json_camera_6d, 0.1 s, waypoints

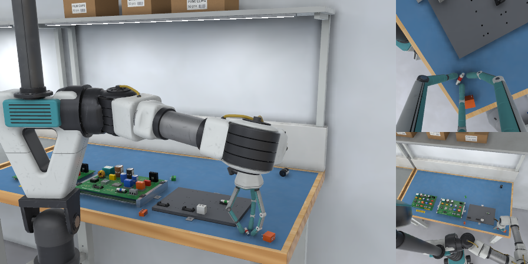R 155 299 1196, 2 97 25, 99 -5 11, 25, tips 0 -19 199, 17 10 200, -16 9 200. Base. Camera 599, -2 -97 -25
{"arm": {"position": [0.155, 0.299, 1.196], "rotation": [-0.117, -0.241, 0.963, 0.993, -0.049, 0.108], "gripper": 0.025, "thumb": [0.000, -0.019, 0.199], "index": [0.017, 0.010, 0.200], "middle": [-0.016, 0.009, 0.200]}, "base": [0.000, 0.000, 0.000]}

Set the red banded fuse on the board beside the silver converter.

{"arm": {"position": [0.155, 0.300, 1.196], "rotation": [-0.117, -0.241, 0.963, 0.993, -0.048, 0.109], "gripper": 0.015, "thumb": [0.000, -0.012, 0.200], "index": [0.010, 0.006, 0.200], "middle": [-0.012, 0.006, 0.200]}, "base": [0.000, 0.000, 0.000]}
